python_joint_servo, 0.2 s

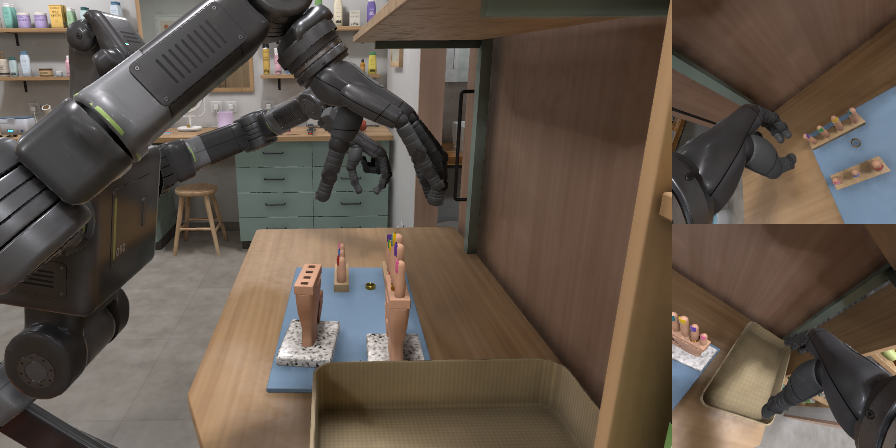R joints 126 56 -76 90 -96 95 -146, 535 -295 343, 1 -1 -100, 100 -1 1, 96, tips 15 -12 123, 21 106 124, 4 106 125, -13 107 122, -28 104 102. L joints 116 57 -84 108 74 -86 53, 537 284 209, 0 1 -100, -100 -6 0, 24, tips 15 -27 124, 23 -66 125, 7 -66 124, -10 -40 66, -22 -39 59. Torso joints 184. Camera 513 -839 475, -4 95 -30, 100 4 -1
right.servo_j([2.197, 0.980, -1.328, 1.570, -1.669, 1.652, -2.556])
right.gripper.move(0.096)
right.move_thumb(0.015, -0.012, 0.123)
right.move_index(0.021, 0.106, 0.124)
right.move_middle(0.004, 0.106, 0.125)
right.move_ring(-0.013, 0.107, 0.122)
right.move_little(-0.028, 0.104, 0.102)
left.servo_j([2.033, 0.988, -1.461, 1.877, 1.294, -1.500, 0.928])
left.gripper.move(0.024)
left.move_thumb(0.015, -0.027, 0.124)
left.move_index(0.023, -0.066, 0.125)
left.move_middle(0.007, -0.066, 0.124)
left.move_ring(-0.010, -0.040, 0.066)
left.move_little(-0.022, -0.039, 0.059)
torso.move(0.184)

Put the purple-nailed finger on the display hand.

right.servo_j([2.198, 0.980, -1.328, 1.571, -1.669, 1.653, -2.554])
left.servo_j([1.986, 0.969, -1.483, 1.847, 1.243, -1.454, 0.947])
left.gripper.move(0.018)
left.move_thumb(0.016, -0.034, 0.122)
left.move_index(0.023, -0.062, 0.124)
left.move_middle(0.006, -0.063, 0.124)
left.move_ring(-0.010, -0.040, 0.065)
left.move_little(-0.021, -0.039, 0.059)
